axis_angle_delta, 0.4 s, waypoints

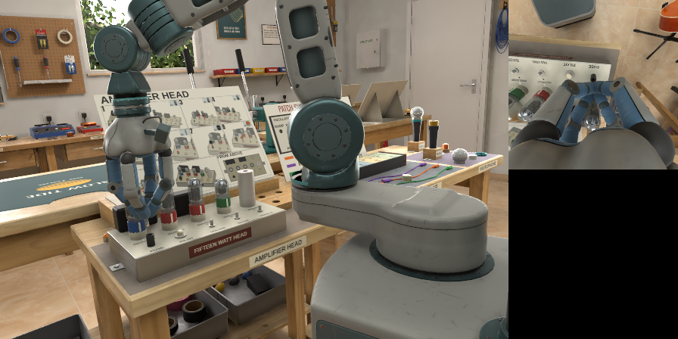R 486 141 116, 0 0 -100, 85 53 0, 1, tips 0 -7 158, 10 0 157, 0 13 158, -9 0 158. Base. Camera -30 525 306, 57 -79 -22, -82 -58 -7

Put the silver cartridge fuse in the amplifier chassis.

position: 0.0 0.0 -0.9; rotation: 0.84 -0.54 0.09 0.4; gripper: 0.0; thumb: 0.0 0.6 -0.3; index: -0.6 0.3 -0.3; middle: 0.0 -1.3 -0.7; ring: 0.7 0.3 -0.4
base: 0.0 0.0 0.0
